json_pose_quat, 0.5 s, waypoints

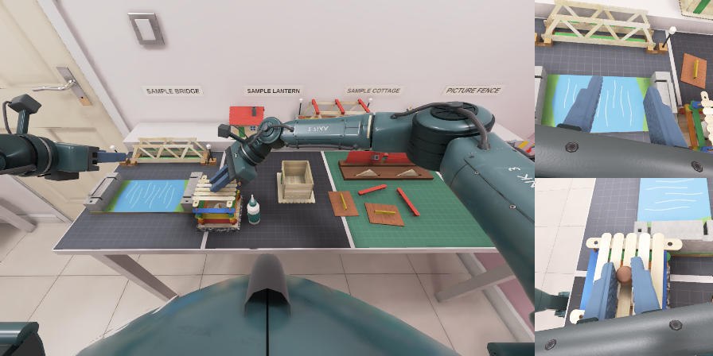R 460 140 126, -19 74 -64, 97 25 1, 16. L 464 370 220, 76 -14 -63, -19 -98 0, 44. Base. Head 0 46. Camera 110 0 513, 69 0 -72, 0 -100 0
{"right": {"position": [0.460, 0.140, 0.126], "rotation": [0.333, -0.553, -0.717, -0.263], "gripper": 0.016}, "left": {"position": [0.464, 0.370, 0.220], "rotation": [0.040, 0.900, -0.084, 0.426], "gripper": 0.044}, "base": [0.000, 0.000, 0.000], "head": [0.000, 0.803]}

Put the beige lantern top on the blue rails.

{"right": {"position": [0.451, 0.141, 0.114], "rotation": [0.334, -0.550, -0.720, -0.261], "gripper": 0.009}, "left": {"position": [0.465, 0.370, 0.220]}}
